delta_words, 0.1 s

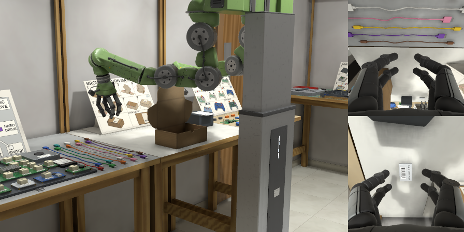R 10 441 2503, 0 100 0, -63 0 -77, 69, tips 18 -43 146, 18 42 146, -18 43 146, -18 -42 146. L -283 343 1909, 14 98 15, -73 0 68, 34, tips 18 25 146, 18 -25 147, -18 -25 147, -18 25 146. Base. Camera 500, 0 18 98, 100 0 0

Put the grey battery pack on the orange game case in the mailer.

R down 6 tipaway 0t500501500i500500500m500500500r500500500 L right 0 close 1i500500500m500499501r500500500 B500500500
